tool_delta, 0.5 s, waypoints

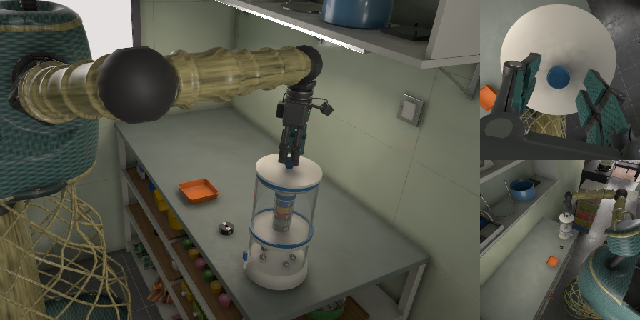R 166 493 990, 0 100 -1, -31 0 -95, 58. Base. Camera 884, 3 47 88, 100 -7 0

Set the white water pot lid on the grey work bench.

R499500523501500499493 B500500499
